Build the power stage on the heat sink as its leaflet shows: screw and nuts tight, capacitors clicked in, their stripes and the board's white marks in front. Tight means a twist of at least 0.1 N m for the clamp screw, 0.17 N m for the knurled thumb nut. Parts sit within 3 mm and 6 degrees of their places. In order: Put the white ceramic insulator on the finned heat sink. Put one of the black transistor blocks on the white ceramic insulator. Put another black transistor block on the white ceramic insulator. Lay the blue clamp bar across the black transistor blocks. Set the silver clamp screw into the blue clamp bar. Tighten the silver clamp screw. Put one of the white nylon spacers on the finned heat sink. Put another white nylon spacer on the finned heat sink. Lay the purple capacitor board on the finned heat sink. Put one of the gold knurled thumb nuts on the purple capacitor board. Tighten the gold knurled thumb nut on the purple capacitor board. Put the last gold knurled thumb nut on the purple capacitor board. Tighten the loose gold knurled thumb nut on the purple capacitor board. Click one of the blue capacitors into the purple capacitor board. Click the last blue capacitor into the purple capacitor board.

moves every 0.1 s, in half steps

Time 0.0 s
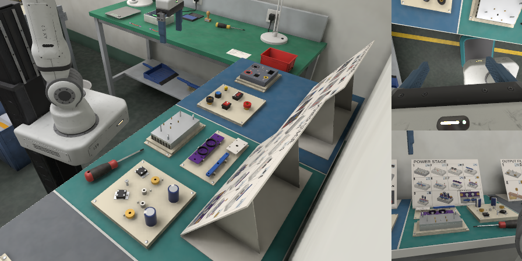C540 R482595494501600500460500408110e394531466

hold
R501504490
R504510476501502501500
R508520452501504501500
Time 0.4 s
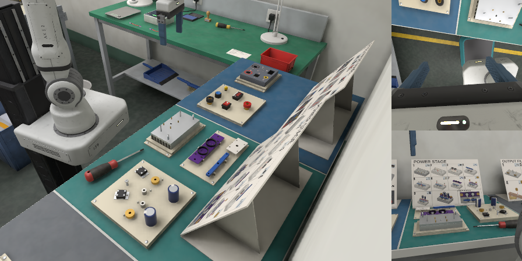C540 R483597491500600500459500409110e394531466

R515530428500508500500
R518540405500510500500
R519544395500514500500
R521548391500514500500
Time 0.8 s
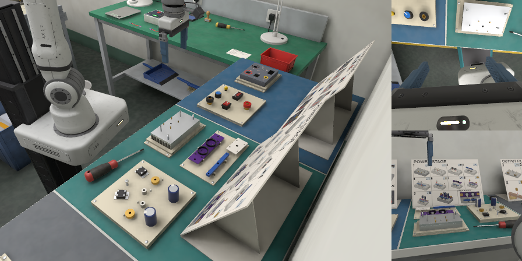C540 R487605472500600501452501412110e395531466

R522548390497516500500
R522548390497516500500
R522546390497516500500
R519542398499512499500
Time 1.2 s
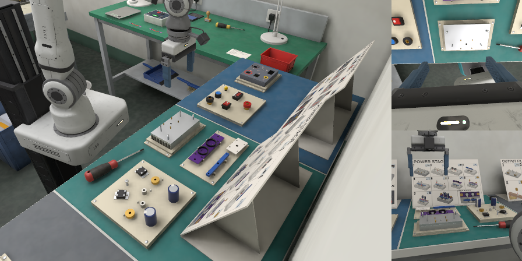C540 R491614451500600501443500418110e402532464

R516538409499510499500
R514530429499508499500
R510522448
R508512469
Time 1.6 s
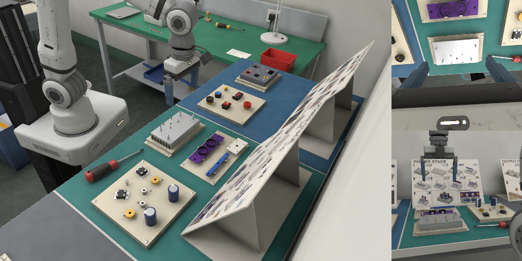C540 R494620437500600501440501420110e409533461

R503506486
hold
hold
hold
R518500496500502500473
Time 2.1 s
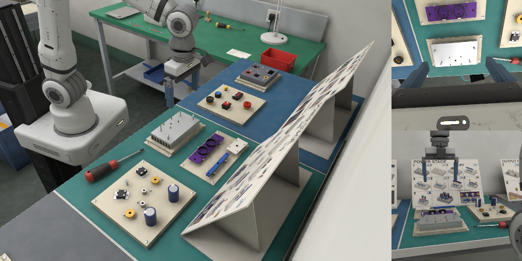C540 R494620436500600500440500420110e409533460

R541500490
R576500483499502501500
R605500477499504501500
R624502471500506500500
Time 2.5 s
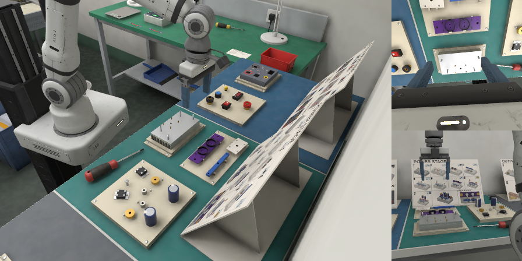C540 R508620434500600500438499421088e422536457

R630504468
R624506471501504499500
R614512475500506500500
R588538480499506499500
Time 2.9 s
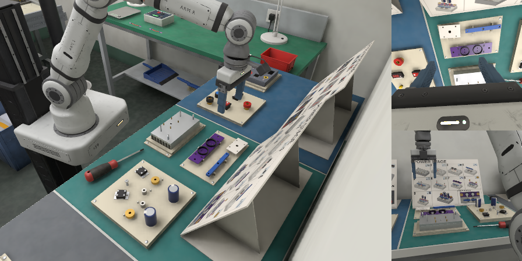C540 R532621428499600500436500423083e445548451

R558570487
R525602494500502497500
R507620499
R499620499500502500500
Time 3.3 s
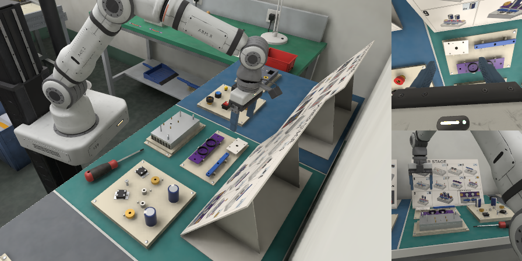C540 R540639427499600500434500425083e454555448

R497606500
R499578501
R499554501
R500526500
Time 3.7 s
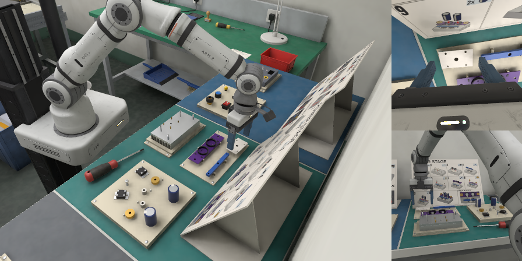C540 R540656427499600500434499425083e459559447

hold
hold
hold
hold
R500484500
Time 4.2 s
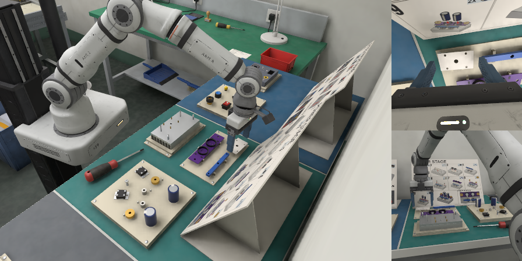C540 R540658427499600500434500425083e459560447

R500464500
R500436500500500497500
R500424500
R500430500
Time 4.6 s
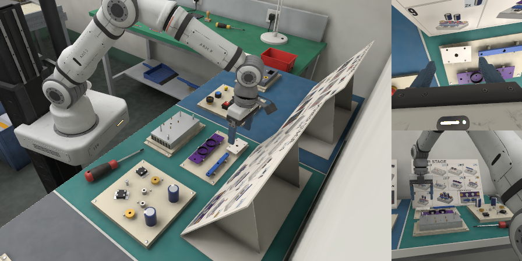C540 R540647427501600500434500425083e456556448

R500450500
R500474500
hold
hold
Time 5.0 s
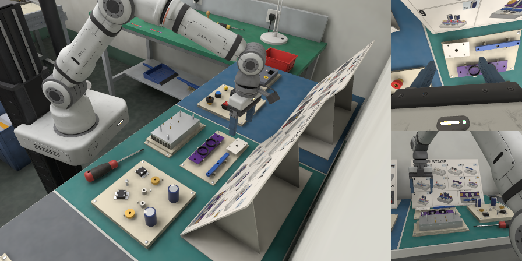C540 R540640427500600500434500425083e454555448

R500500500
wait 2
R499508501
R500518503
R500530503
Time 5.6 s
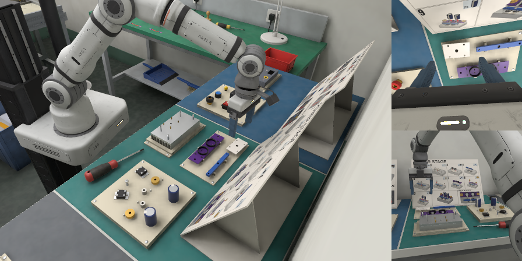C540 R540643427500600500434500425083e454555448

R499538501
R499542501
R499540501
R500540500
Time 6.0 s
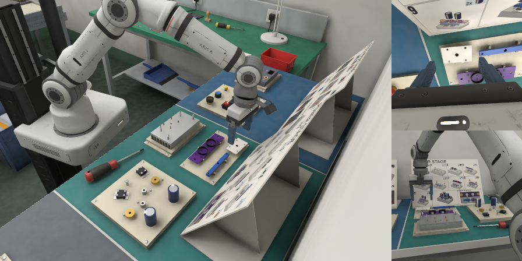C540 R540651427500600500434500425083e456557448

R499540501
R500540500
R500538500500498500500
R499532499
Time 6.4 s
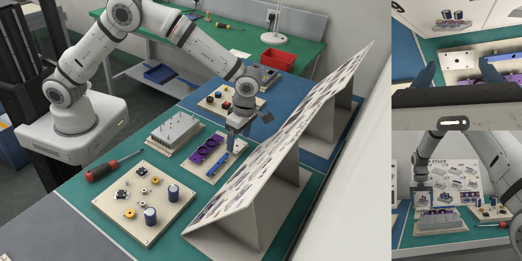C540 R540659427500600500434500425083e459560447

R497526500
R500514500
R500506500
hold
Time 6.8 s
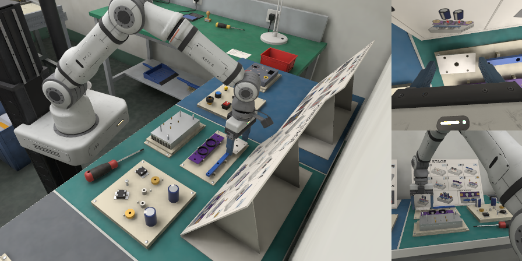C540 R540662427500600500434500425083e460561447

R500500500500500500483
hold
hold
hold
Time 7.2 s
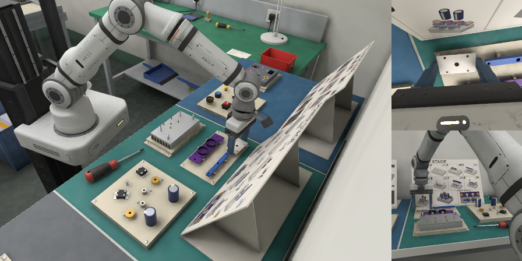C540 R540662427500600500434500425071e460561447

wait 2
R499480501
R499458501
R492428503
R482418507
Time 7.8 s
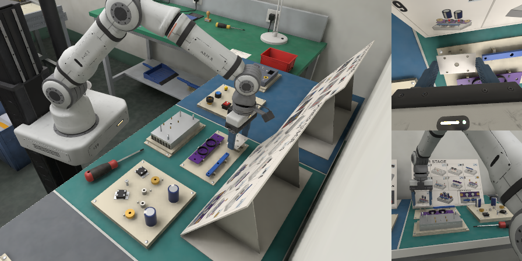C540 R540654427500600500434500425071e457558448

R451432519
R418458532501498501500
R391482542501496501500
R379492546
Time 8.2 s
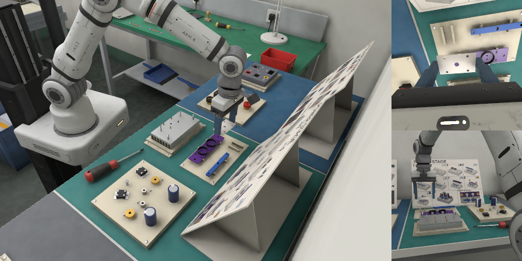C540 R526645432500600500435501424071e444547452

R372498550499496501500
R370498549499494501500
R372498547
R379500546501496501500
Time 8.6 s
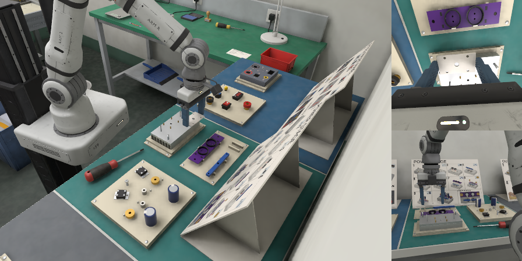C540 R500645442501600500438500422071e423537458

R398512540
R424524532
R459536516
R484538504
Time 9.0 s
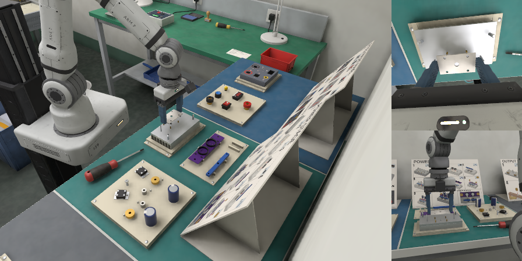C540 R484649448500600500439500421071e412533461

R497528500
R500512500500498500500
hold
hold
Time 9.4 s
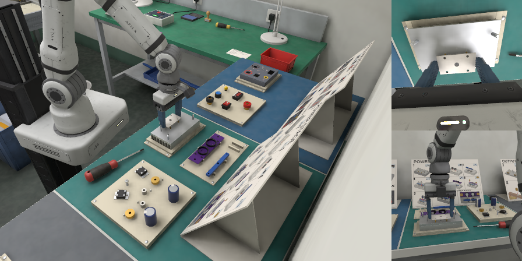C540 R483652448500600500439500421071e414534461

hold
R501500499
R503502497
R504504499
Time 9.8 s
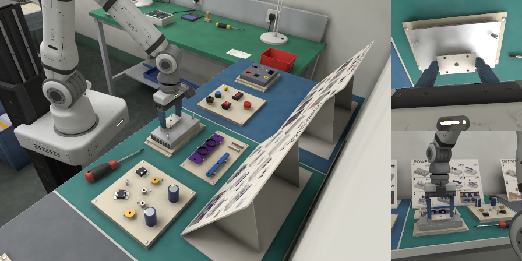C540 R484653448500600500439500420071e414534461

R503508500
R500510500
R497512500
R500514500
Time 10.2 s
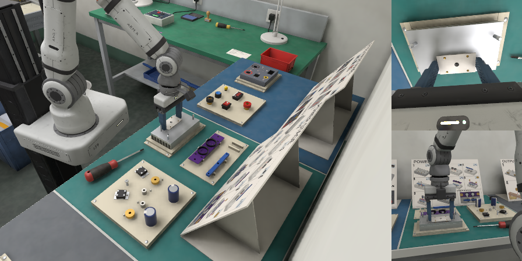C540 R484655448500600500439500421071e416534460

R500512500
hold
R500500500
hold
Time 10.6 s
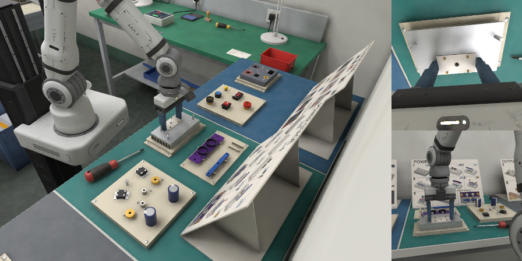C540 R484655448500600500439500421071e416534460

hold
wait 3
R500500500500500500510
R500500500500500500506
hold
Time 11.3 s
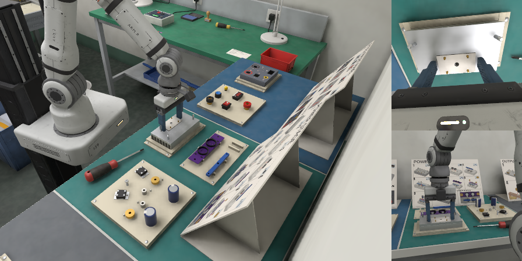C540 R484655448500600500439500420079e416534460

hold
hold
hold
R500494500
R500478500
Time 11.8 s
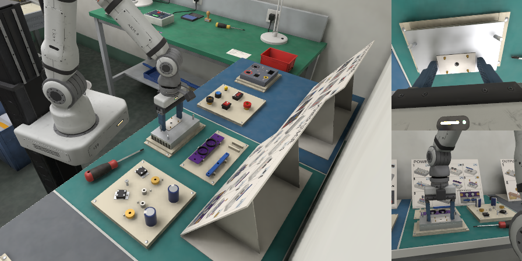C540 R484655448500600500439500420077e416534460

R500454500
R500422500
R500402497500500500533
R500396489
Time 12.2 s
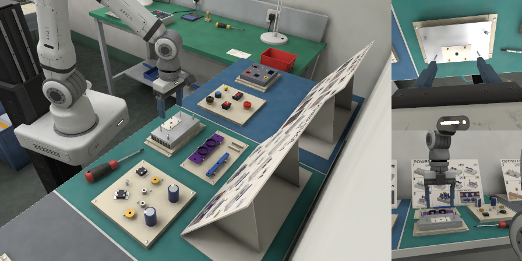C540 R484639447500600500439500420077e407532462

R494412469
R487442439
R480472410
R475492388
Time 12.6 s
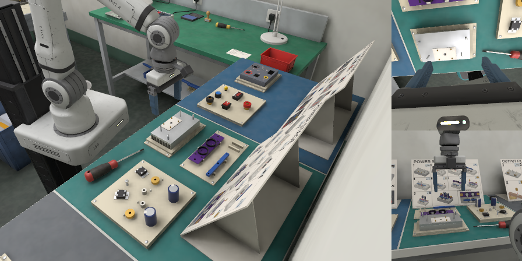C540 R481628434500600500439500421099e401532462

R474498379
R472500374
R471502373
R471502373
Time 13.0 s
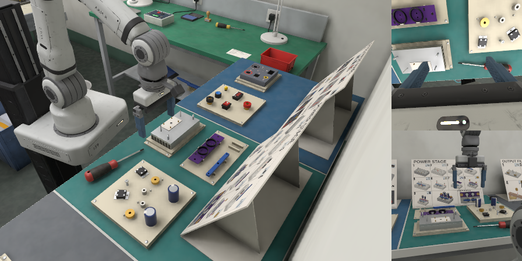C540 R476628409500600501439501421110e405532457

R471502373
R472502374
R474502379
R477502393
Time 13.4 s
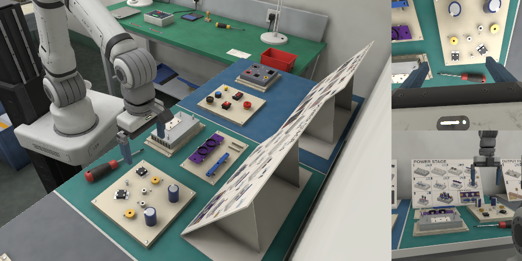C540 R471628385500600501439500421110e410535447

R481504414
R487506439
R493506462
R497504483
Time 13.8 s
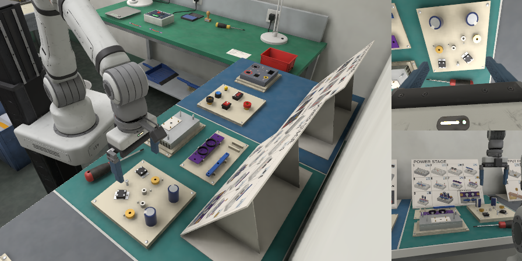C540 R468629374500600500439500421110e413537440

R499502496
hold
hold
R499500516500502500460
R495500534500502500460
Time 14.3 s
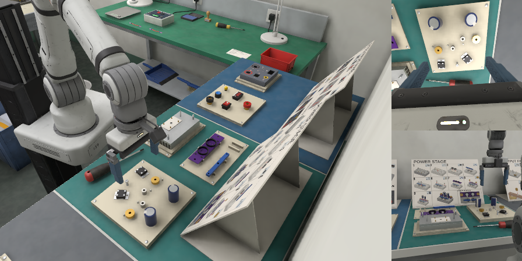C540 R468629374500600500439500421110e413537440

R490498564500504500460
R486500582500506500460
R486512588500508500460
R486528576501508499460
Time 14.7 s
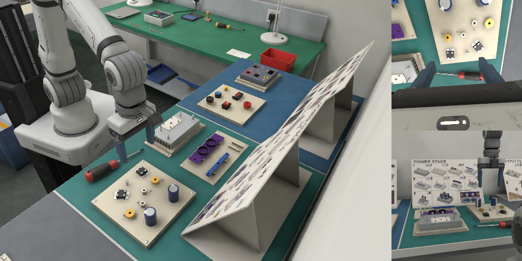C540 R466630389500600499436499423078e407534449

R492558551501508499460
R496580527500506500467
R499592510501504501500
R500584503
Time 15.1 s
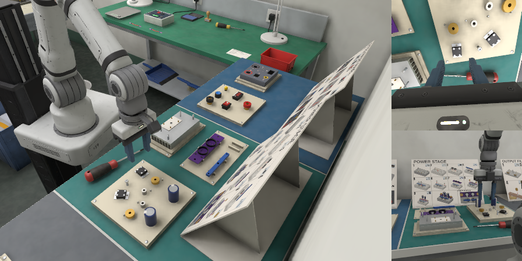C540 R465642396500600500433500426046e409534449

R499564501
R500544500
R499522499
R499510499
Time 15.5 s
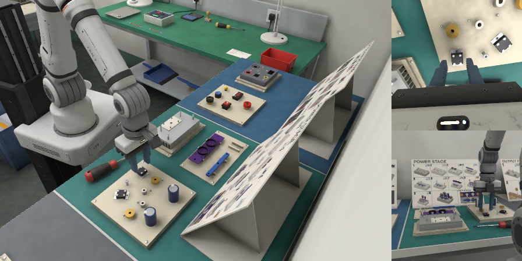C540 R465654396500600500433500426036e413536444

hold
hold
hold
R500508500
R500518500
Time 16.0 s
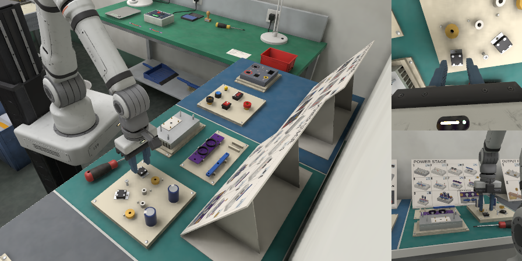C540 R465655396500600500433500426036e414536444

R500526500
R500524500
R500516500
hold
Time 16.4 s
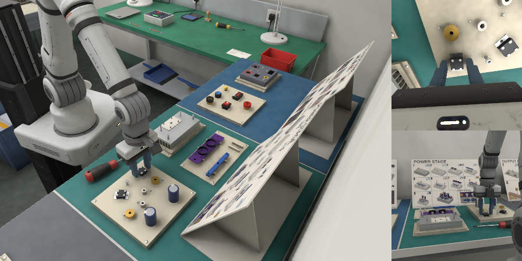C540 R465660396500600500433500426036e416537442

hold
R500500500500500500482
hold
hold
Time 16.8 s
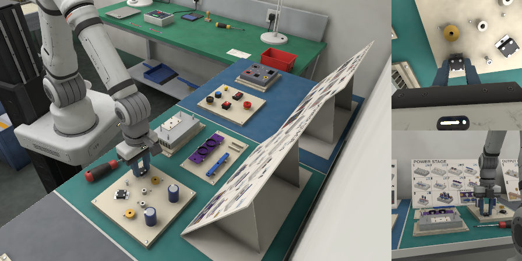C540 R465660396500600500433500426025e416537441

hold
hold
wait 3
R500480500
R500458500
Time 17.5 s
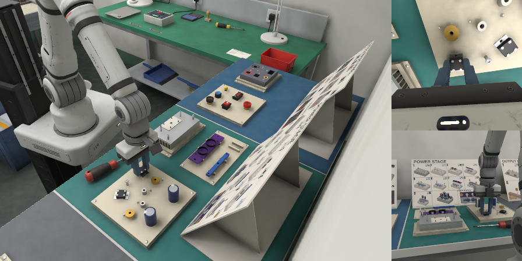C540 R465658396500600500433500426024e416537442

R503430506
R507420518
R520432548500498500500
R533458580500496500500
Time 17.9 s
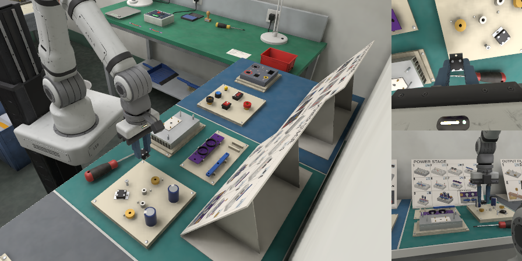C540 R467644402500600500433500426024e409534450

R543484607500494500500
R549494621500494500500
R552500627501494499500
R553500628503494500500
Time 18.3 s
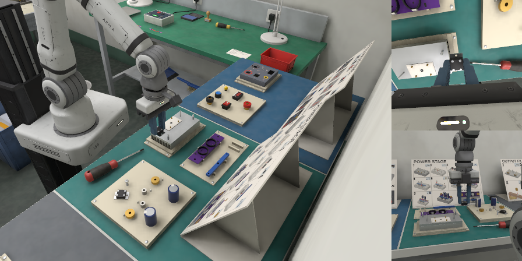C540 R477643426500600499436499423024e406533458

R553502626503494500500
R550504620
R542514603501496499500
R532524579
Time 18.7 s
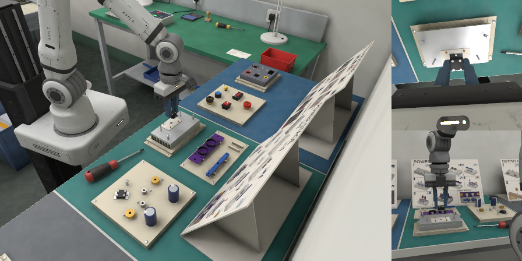C540 R485644448500600499439499421024e410533462

R519534544
R509538517
R501528501
R500512500
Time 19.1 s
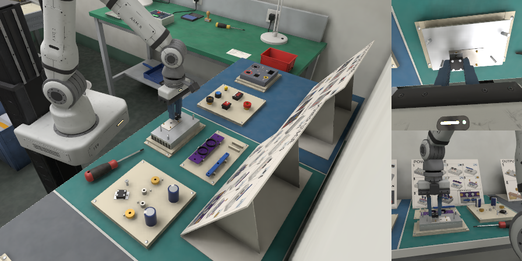C540 R487650452500600500439500421024e415534462

hold
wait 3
R499502499
R497506500
R499510501
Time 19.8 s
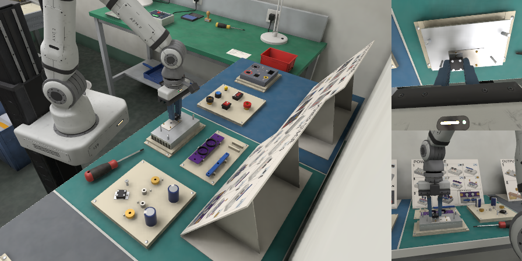C540 R487651452500600500439500421024e415534462

R500512500
R500512500
R500510500
R500506500
